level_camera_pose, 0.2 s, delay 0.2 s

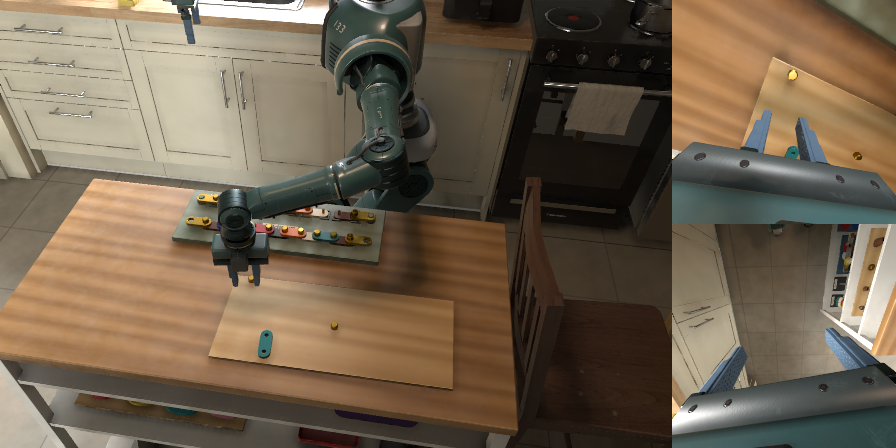R -406 774 1568, 0 100 0, 5 0 -100, 110. L -194 966 801, 0 100 0, 100 0 3, 35. Base. Camera 1043, 0 71 71, 100 0 0
R398694642500600500505500400110 L452741450500600500600500503035 B500500500

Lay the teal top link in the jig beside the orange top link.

L460742427501600500600499498035
